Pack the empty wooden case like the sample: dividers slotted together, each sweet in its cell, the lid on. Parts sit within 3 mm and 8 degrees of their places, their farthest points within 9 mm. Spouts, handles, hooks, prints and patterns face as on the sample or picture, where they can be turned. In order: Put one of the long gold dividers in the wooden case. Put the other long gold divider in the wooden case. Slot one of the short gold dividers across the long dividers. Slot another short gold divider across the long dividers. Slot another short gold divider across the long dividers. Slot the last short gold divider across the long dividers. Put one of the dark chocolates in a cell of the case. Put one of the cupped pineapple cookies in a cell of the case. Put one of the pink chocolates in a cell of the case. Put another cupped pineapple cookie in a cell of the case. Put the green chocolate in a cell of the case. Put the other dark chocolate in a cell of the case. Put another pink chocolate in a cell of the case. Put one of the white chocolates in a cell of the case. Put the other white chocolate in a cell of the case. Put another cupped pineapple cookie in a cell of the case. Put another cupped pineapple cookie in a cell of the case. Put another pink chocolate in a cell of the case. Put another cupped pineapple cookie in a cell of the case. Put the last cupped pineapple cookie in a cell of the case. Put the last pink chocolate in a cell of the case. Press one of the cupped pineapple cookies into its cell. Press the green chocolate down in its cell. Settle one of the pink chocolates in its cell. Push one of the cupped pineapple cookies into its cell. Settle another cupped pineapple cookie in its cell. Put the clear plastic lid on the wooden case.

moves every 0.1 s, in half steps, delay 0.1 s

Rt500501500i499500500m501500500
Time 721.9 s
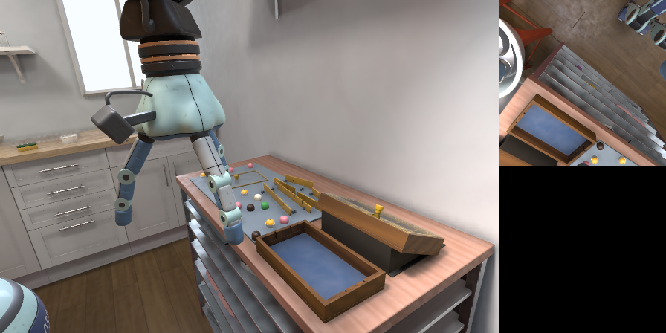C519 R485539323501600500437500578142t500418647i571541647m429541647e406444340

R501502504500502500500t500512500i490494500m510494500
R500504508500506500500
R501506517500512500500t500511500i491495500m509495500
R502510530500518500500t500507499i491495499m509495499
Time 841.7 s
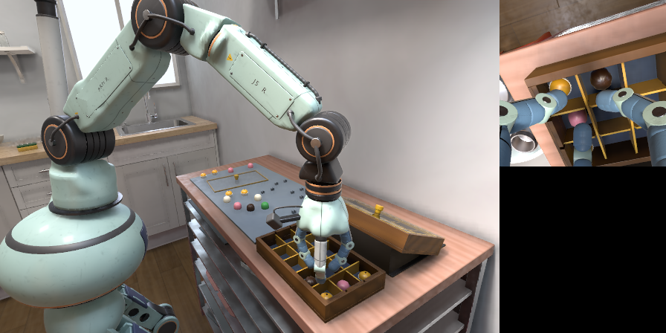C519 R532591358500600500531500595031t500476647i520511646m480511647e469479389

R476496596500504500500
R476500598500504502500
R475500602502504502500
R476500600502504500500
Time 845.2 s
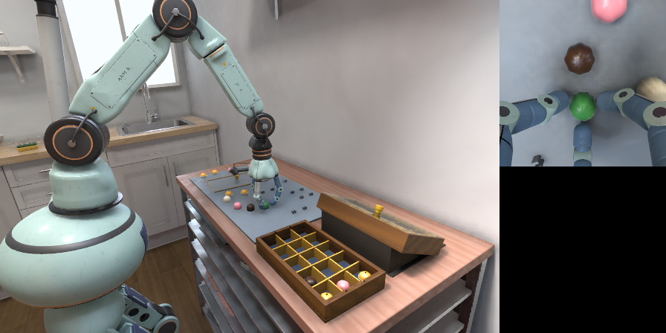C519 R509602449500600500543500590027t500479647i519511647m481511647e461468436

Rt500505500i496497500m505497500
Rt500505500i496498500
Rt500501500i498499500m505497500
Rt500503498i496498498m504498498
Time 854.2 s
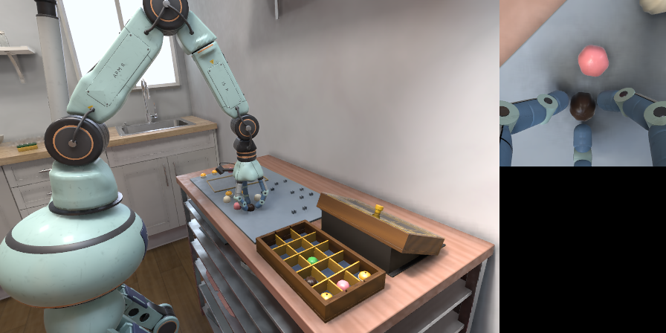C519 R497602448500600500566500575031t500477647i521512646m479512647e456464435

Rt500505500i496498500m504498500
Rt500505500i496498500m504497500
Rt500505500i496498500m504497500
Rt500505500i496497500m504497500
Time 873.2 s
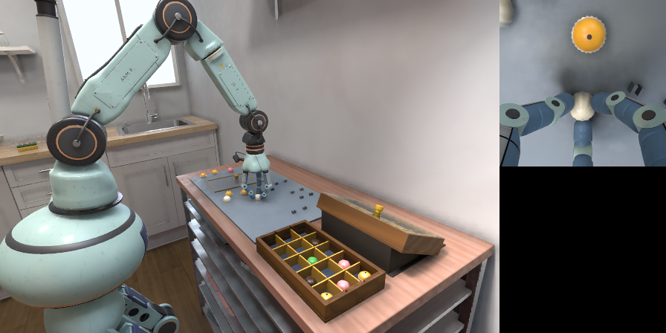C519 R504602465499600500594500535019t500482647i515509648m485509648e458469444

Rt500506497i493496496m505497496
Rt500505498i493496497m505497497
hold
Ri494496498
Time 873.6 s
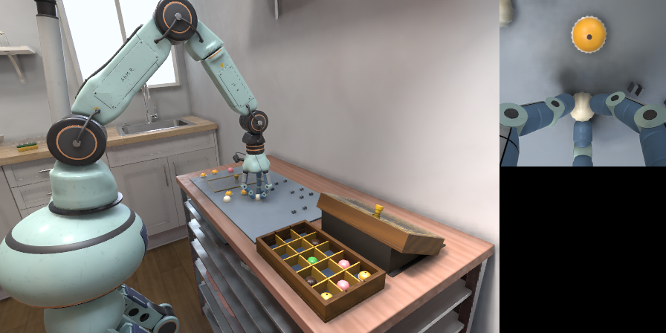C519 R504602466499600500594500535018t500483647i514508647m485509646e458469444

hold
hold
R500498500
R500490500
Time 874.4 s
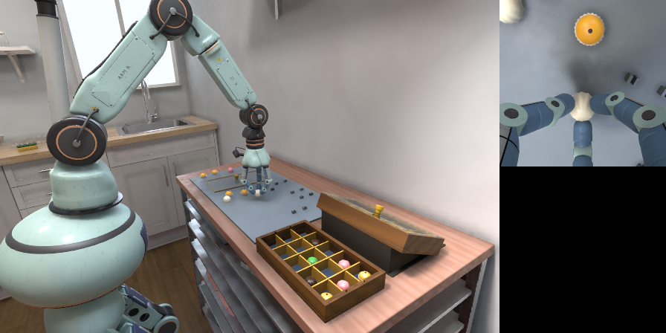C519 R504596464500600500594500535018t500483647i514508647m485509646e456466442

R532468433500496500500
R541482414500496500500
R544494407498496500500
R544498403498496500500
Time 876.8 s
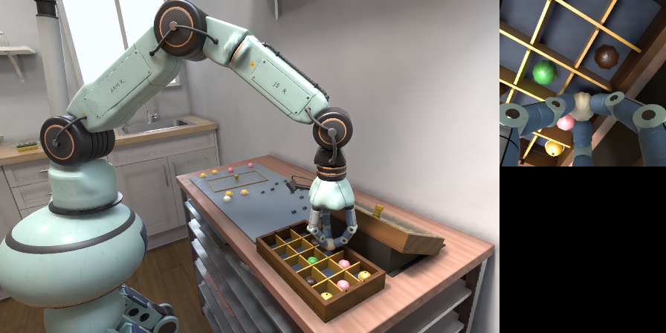C519 R543595382500600500589500546017t500483647i514508647m485508646e474482401

R502518500
R500510500
hold
hold
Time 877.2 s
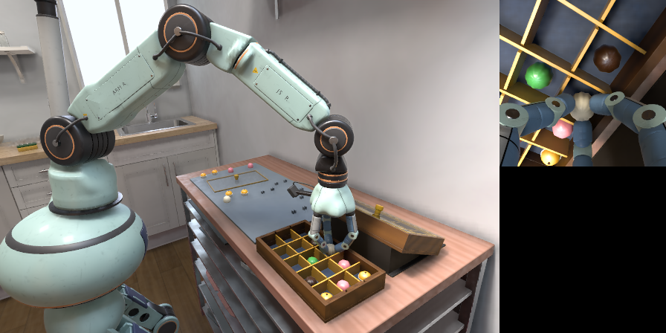C519 R544598382500600500589500547017t500483647i514508647m485508646e476484401

R500500500t500503498i496497498m503498498
Rt500499500i499500500m501500500
Rt500498500i502501500m498501500
Rt500496500i504502500m496502500
Rt500494500i507504499m494504500
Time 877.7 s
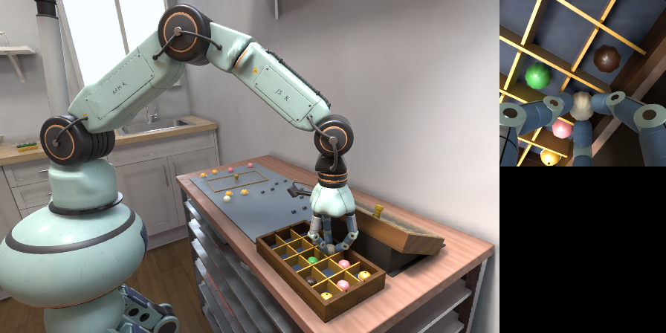C519 R544598382500600500589500547020t500481647i515509647m485509646e476484401

Rm494503500
Rt500497500i504502500m495503501
Ri502502500m495503501
R500496500t500498500i502502501
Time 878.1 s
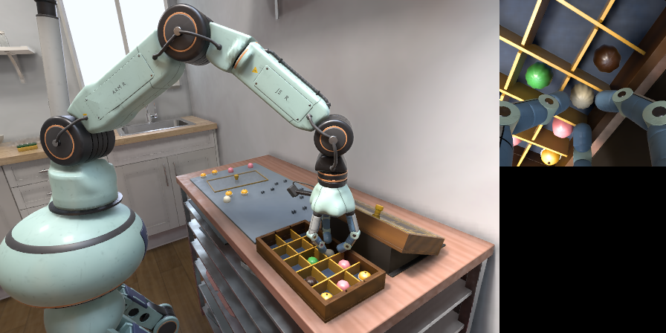C519 R544597382500600500589500547028t500478646i520510646m481511646e476484401

R500486500t500497500m495503501
R495478507500498500500t500498500m496503501
R483472520500492500500t500500501i499500500m500501501
R469474540500484500500t500501500m503499500
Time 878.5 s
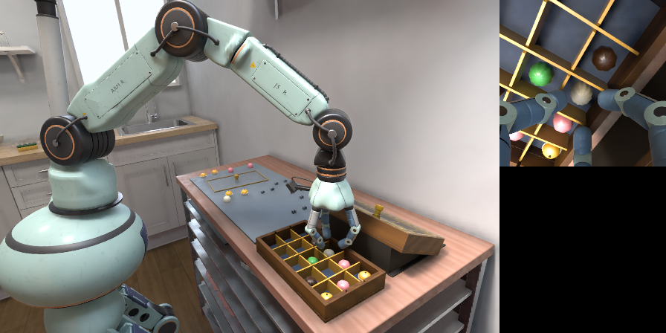C519 R543594383500600500588500548035t500475646i521512647m476514647e474482402

R452482561500478500500
R440490575500472502500
R435496583502468502500
R433500584502468500500m501499500
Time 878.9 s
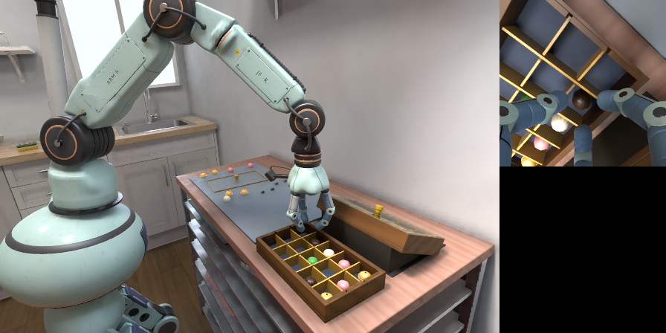C519 R530591400500600500575500566032t500477646i520512647m479512647e466470411

R433500584500468500500
R433498584500468502500
R431498584502468502500
R433500584502468500500
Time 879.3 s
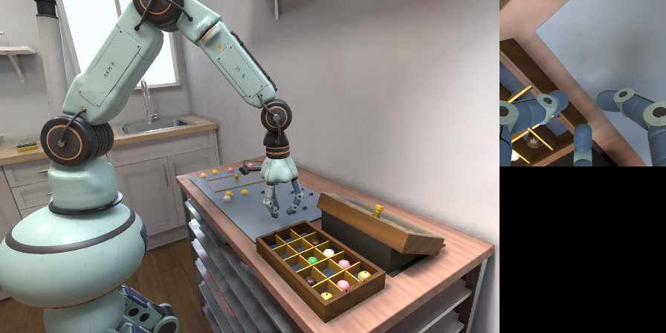C519 R517590416500600499560500580031t500477646i520512647m480512647e460464418

R433500584502468500500
R433500584500468502500
R433500584500470502500
R433500584502468502500
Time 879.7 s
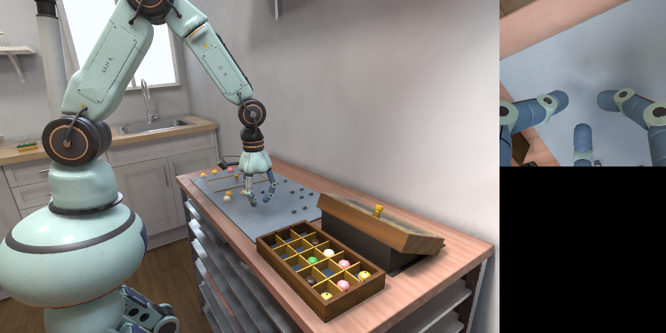C519 R502591435500600499538501592031t500477646i520512647m480512647e452458427

R433500582502468500500
R433502584502468500500
R435502583502470502500
R440508575500474502500
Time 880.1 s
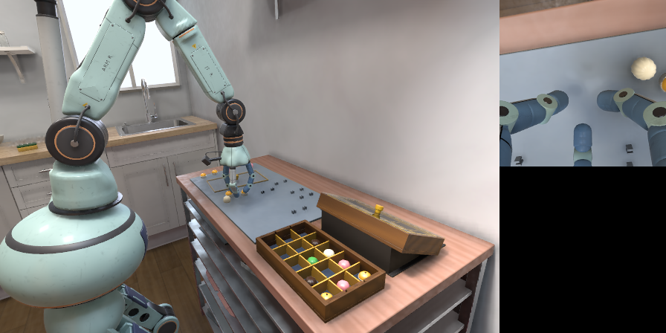C519 R487591453501600500515500599031t500477646i520512647m480512647e444455434

R452516563500480500500
R466522544502488500500
R481522522
R493516507
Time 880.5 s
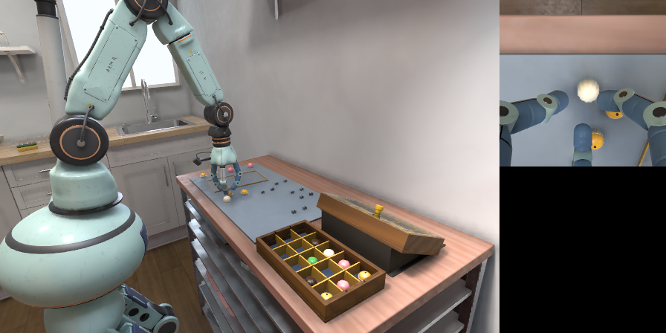C519 R477594465501600500502500600031t500477646i520512647m480512647e442456442

hold
hold
hold
R502502500500512500500
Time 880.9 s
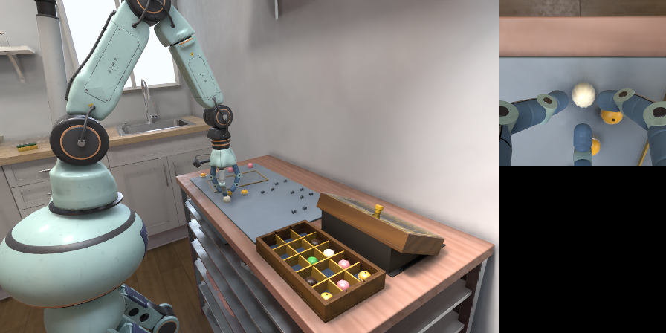C519 R477596466500600500502500600031t500477646i520512647m480512647e443457443

R500506502500526500500
R500512502500532500500
R500518502500532500500
R500520500500520500500
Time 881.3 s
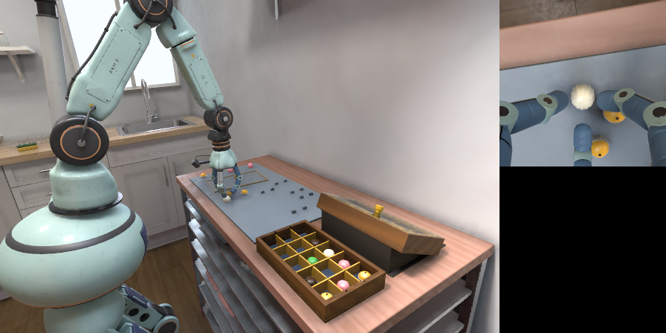C519 R477598466500600500524500597031t500477646i520512647m480512647e444458444

R500520500
R500514500
R500508500
R500504500
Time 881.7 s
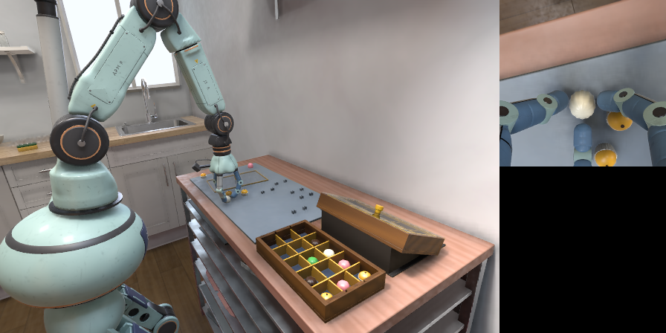C519 R477601466500600500527500596031t500477646i520512647m480512647e446460445

hold
hold
Rt500505500i496497500m504497500
hold
Ri496497500m505497500
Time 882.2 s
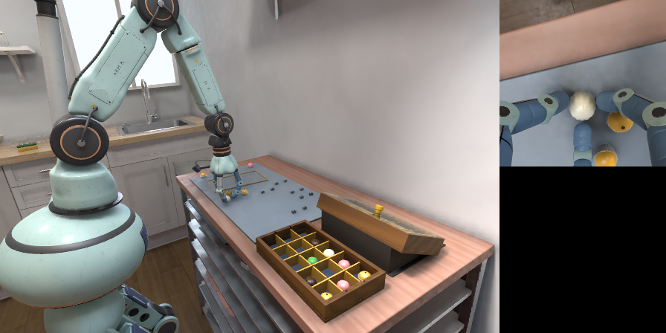C519 R477602466500600500526500596027t500479646i519511647m481511647e447460445

Rt500505500i495497500m505498500
Rt500505500i495498500m505498500
Ri495497500m505497500
Rt500502499i496498498m504497498
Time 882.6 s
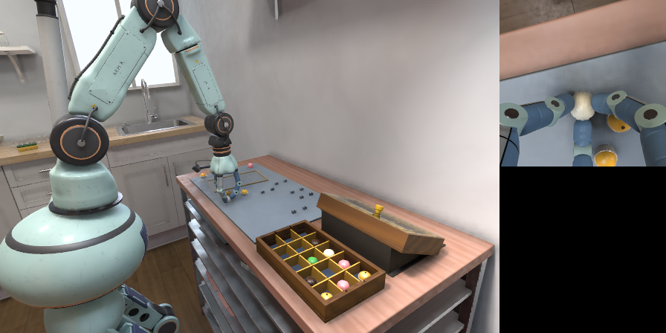C519 R477602466500600500526500596018t500483647i515508648m486508648e446460445

Rt500505497i492495495m508495495
hold
hold
hold
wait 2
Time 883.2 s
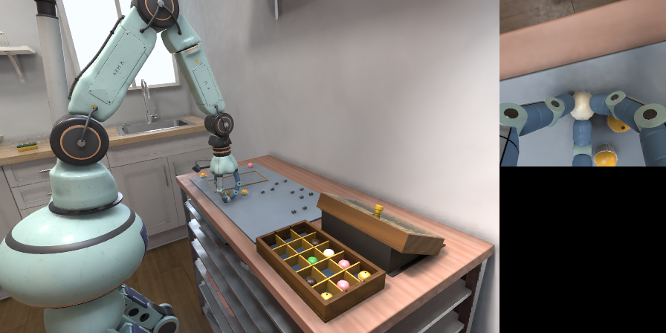C519 R477602466500600500526500596017t500483646i514508647m486508647e447460445

hold
R500498500
R500490500
R500478498
R503462492
R508452481
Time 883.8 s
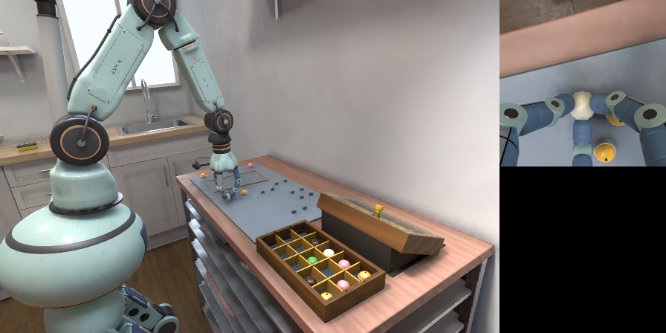C519 R477598466500600500526500596017t500483646i514508647m486508647e445459444

R520458456500496500500
R532468433500494500500
R543482417500494500500
R546492405498494502500
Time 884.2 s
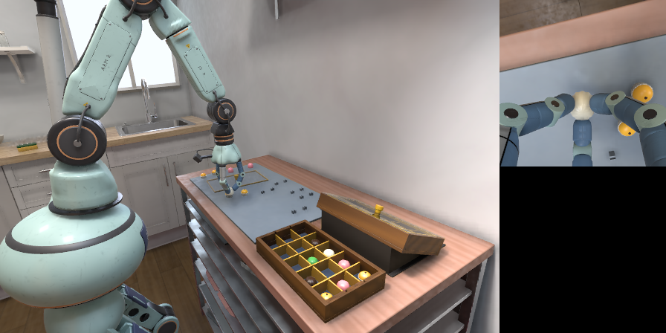C519 R482590455500600501524499597017t500483646i514508647m486508647e441453437

R546498401498494500500
R546500401500492500500
R546502401500492500500
R548502401498494500500
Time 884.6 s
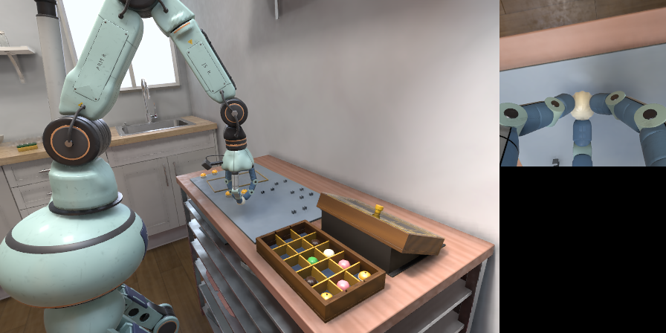C519 R494589430500600501518499598017t500483646i514508647m486508647e446454425

R548500403498494500500
R546500401498492500500
R548502401498492498500
R548502403498492498500
